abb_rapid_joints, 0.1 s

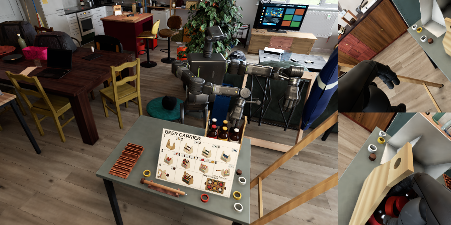R joints 93 -13 -95 68 58 -100 112, 500 127 160, 1 1 -100, 84 -54 0, 33, tips 16 23 124, 24 69 125, 6 73 125, -10 43 56, -22 42 51. L joints 88 68 -60 90 88 -79 0, 512 399 312, 1 0 -100, -94 34 -1, 37, tips 15 -21 124, 24 -73 125, 6 -73 125, -10 -41 66, -21 -38 59. Torso joints 314. Base. Camera 1476 -379 993, -81 5 -59, 6 100 1
T_ROB_R: MoveAbsJ [92.5,-13.3,-94.9,67.5,58.3,-99.8,112.2], vmax, fine, tool0;
T_ROB_R: g_MoveTo 33.1;
T_ROB_R: Set_thumb [15.8,22.7,124.0];
T_ROB_R: Set_index [23.6,68.9,125.4];
T_ROB_R: Set_middle [5.8,72.6,124.8];
T_ROB_R: Set_ring [-10.1,43.1,55.7];
T_ROB_R: Set_little [-22.1,41.9,51.1];
T_ROB_L: MoveAbsJ [87.6,68.2,-59.8,89.6,87.5,-79.2,0.3], vmax, fine, tool0;
T_ROB_L: g_MoveTo 37.1;
T_ROB_L: Set_thumb [15.1,-20.9,124.2];
T_ROB_L: Set_index [23.6,-73.2,125.3];
T_ROB_L: Set_middle [6.3,-72.9,125.2];
T_ROB_L: Set_ring [-9.7,-40.6,66.0];
T_ROB_L: Set_little [-20.9,-38.5,59.3];
Set_torso [313.5];
Set_base [0.0,0.0,0.0];

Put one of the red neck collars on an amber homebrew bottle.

T_ROB_R: MoveAbsJ [92.1,-13.2,-95.2,67.7,58.0,-99.5,112.4], vmax, fine, tool0;
T_ROB_R: g_MoveTo 18.1;
T_ROB_R: Set_thumb [16.1,34.9,121.8];
T_ROB_R: Set_index [22.8,63.8,124.2];
T_ROB_R: Set_middle [5.9,64.9,123.3];
T_ROB_R: Set_ring [-10.2,43.4,55.4];
T_ROB_R: Set_little [-21.6,41.6,51.1];
T_ROB_L: g_MoveTo 37.6;
T_ROB_L: Set_thumb [15.0,-21.1,124.2];
T_ROB_L: Set_index [23.3,-74.0,125.1];
T_ROB_L: Set_middle [6.3,-72.8,125.3];
T_ROB_L: Set_ring [-9.8,-40.6,66.1];
T_ROB_L: Set_little [-20.6,-38.5,59.4];
Set_base [0.2,-0.1,0.0];
